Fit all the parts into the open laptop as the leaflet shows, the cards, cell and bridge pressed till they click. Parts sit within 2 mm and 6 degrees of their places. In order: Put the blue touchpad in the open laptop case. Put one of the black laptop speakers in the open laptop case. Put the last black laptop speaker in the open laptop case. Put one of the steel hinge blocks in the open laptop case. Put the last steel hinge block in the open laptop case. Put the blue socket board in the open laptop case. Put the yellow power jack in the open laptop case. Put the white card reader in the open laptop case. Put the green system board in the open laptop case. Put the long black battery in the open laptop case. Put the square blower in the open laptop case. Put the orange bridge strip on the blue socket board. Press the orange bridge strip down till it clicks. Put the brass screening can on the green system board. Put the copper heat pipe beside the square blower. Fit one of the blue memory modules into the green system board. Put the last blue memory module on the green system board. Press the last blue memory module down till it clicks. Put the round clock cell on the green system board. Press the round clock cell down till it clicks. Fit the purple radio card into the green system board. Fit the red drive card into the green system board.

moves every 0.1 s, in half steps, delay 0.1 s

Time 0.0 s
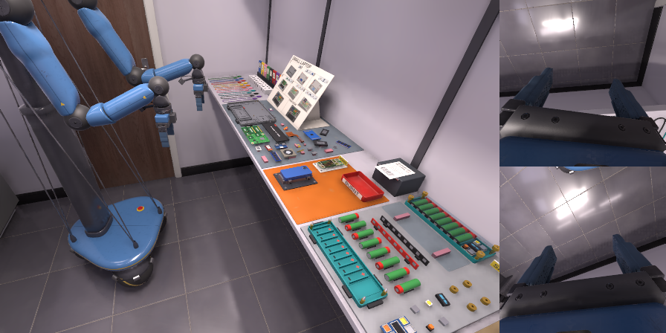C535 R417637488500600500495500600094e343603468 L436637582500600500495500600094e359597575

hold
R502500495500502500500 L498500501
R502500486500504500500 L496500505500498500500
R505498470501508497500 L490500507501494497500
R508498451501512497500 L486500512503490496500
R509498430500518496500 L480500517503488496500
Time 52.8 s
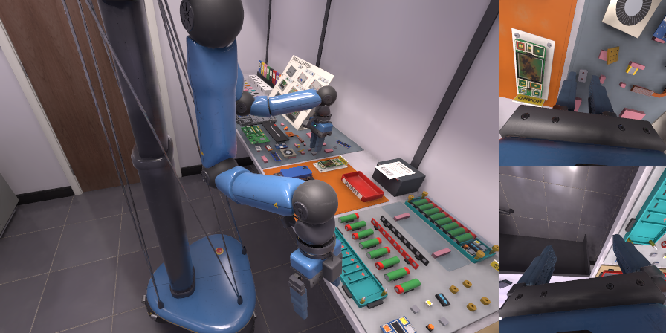C535 R541627317516597480577500563094e484600387 L575639482500600500458500591024e496593489

hold
hold
L500504500
L498508501
L498512501
L500516500
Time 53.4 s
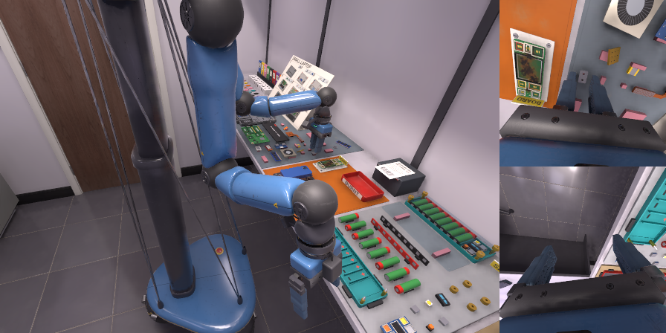C535 R541627317516597480577500563094e484600386 L575640482500600500458500591024e496593489

L500512500
L500506500
L500504500
L500506500
hold
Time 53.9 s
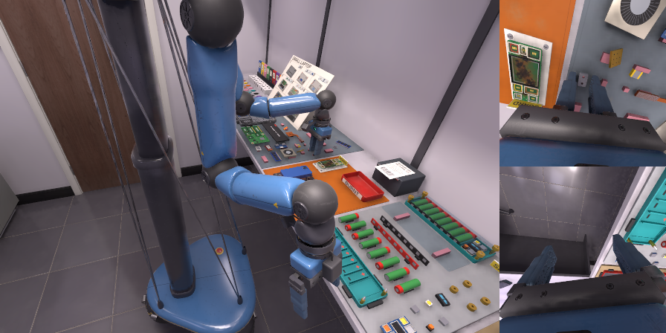C535 R541627317516597480577500563094e484600387 L575643482500600500458500591024e496593489

L498502501
L498502501500500500488
hold
hold
hold
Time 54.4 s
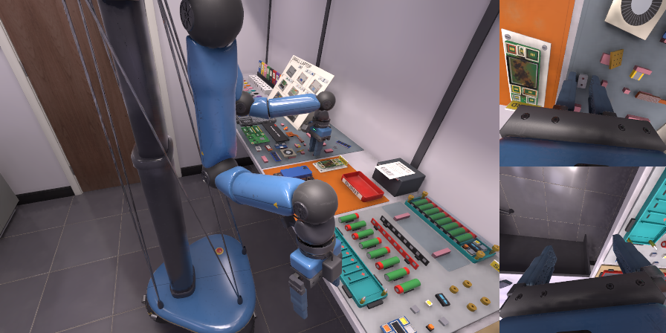C535 R541627317516597480577500563094e484600387 L575644482500600500458500591021e495593489

hold
L500500500500500500497
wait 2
L500490500
L499480503
L495472512
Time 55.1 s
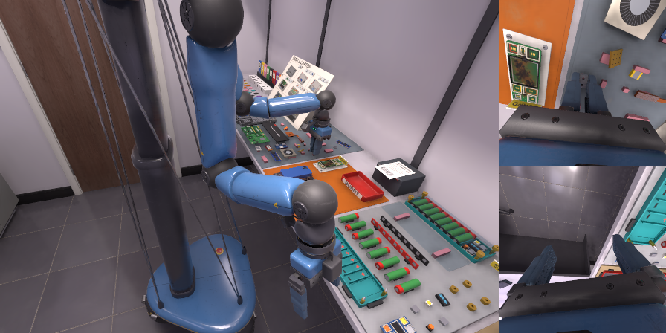C535 R541627317516597480577500563094e484600387 L575642482500600500458500591014e495593489

L489468526
L481478546500502500500
L472492564
L465498581
L462500592500502500500
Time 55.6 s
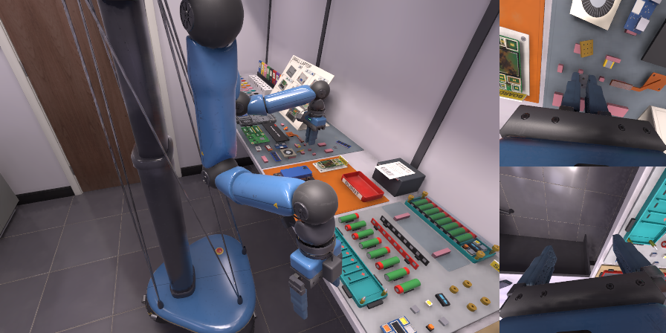C535 R541627317516597480577500563094e484600386 L569637494500600500458500591014e492594492

L462500596
L460500597503502501500
L459500595503502501500
L459500595
L459500595501502502500
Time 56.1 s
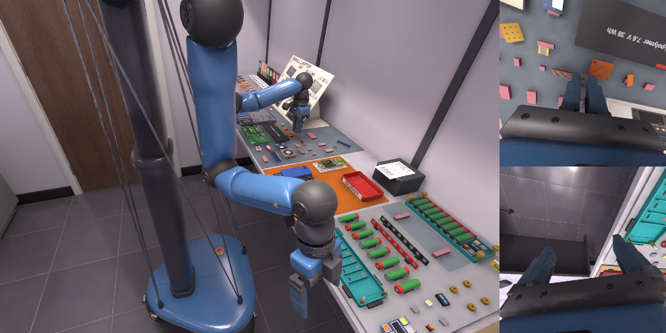C535 R541627317516597480577500563094e484600386 L557637523500600500460500592014e483597499

L459500595
L460498597502502499500
L462500596502502499500
L462500596
L460500597501502502500
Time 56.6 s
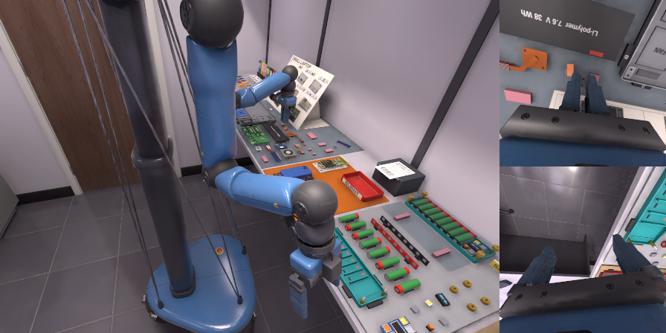C535 R541627317516597480577500563094e484600386 L547637547501600500462501592014e481597504

L459498595
L459498595500502500500
L462500596502504499500
L462500596
L460498597
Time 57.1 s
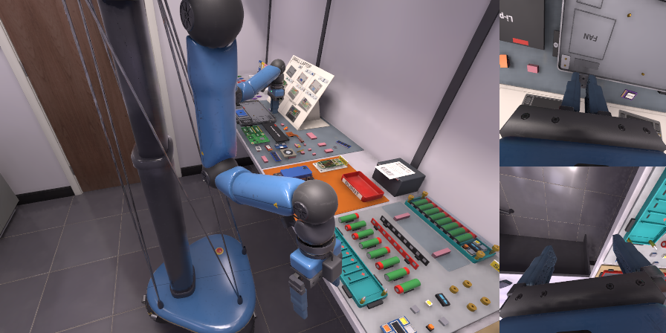C535 R541627317516597480577500563094e484600386 L535637574501600500464501593014e482594515

L459498595501502502500
L459498595
L461498594
L461500594502502499500
L461500594
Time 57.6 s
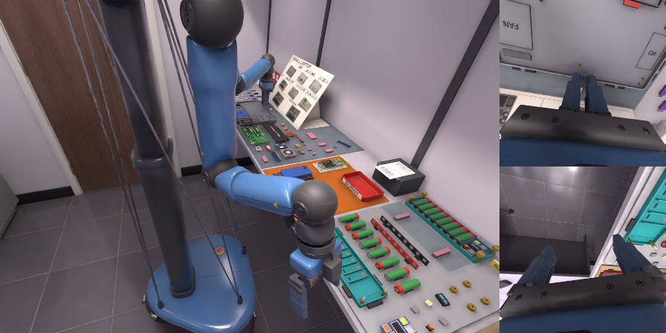C535 R541627317516597480577500563094e484600386 L524637601500600499465501594014e484588530

L462498589500502500500
L467500580
L474508563503502501500
L482516543
L489516523
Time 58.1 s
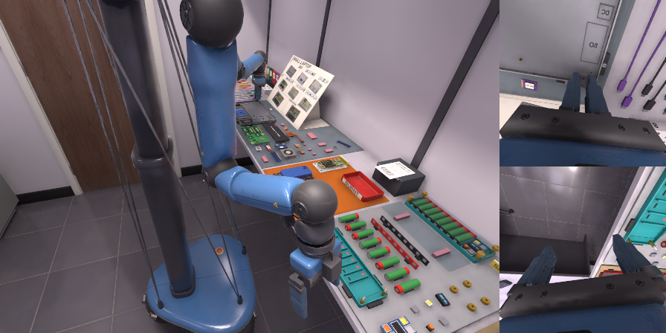C535 R541627317516597480577500563094e484600386 L514639623500600500467500595014e484575549

L496512509
L499506503
hold
hold
L500502500
hold
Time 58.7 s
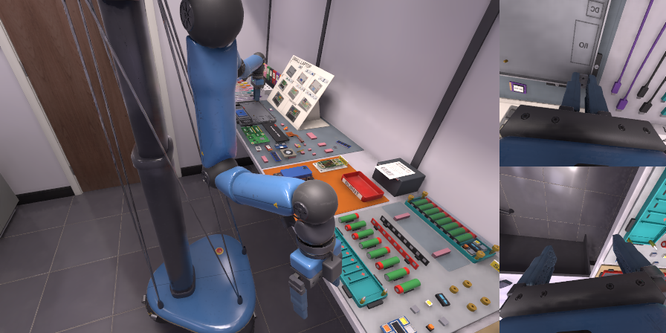C535 R541627317516597480577500563094e484600386 L514641624500600500467500595014e484574550

L500502500
L502504499
hold
L499502498
hold
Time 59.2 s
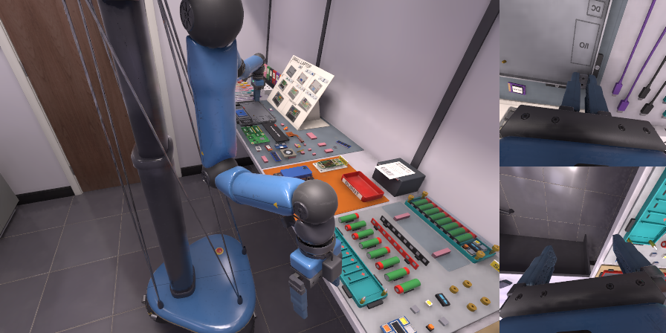C535 R541627317516597480577500563094e484600387 L514642624500600500467500595014e484574550

hold
hold
L500500500500500500510
L500500500500500500503
L500498500
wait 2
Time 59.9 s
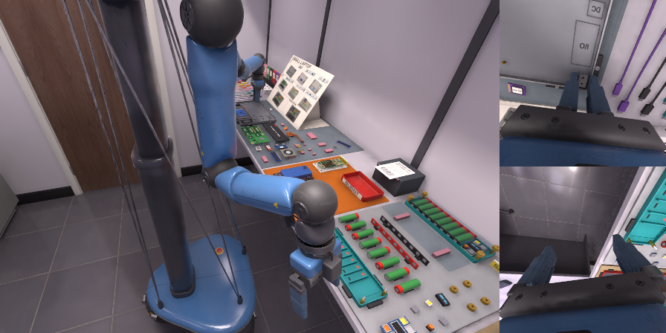C535 R541627317516597480577500563094e484600387 L514642624500600500467500595017e484574550

L500500500
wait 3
L500490500
L501480497
L502476486500496500500
L503478471500490500539
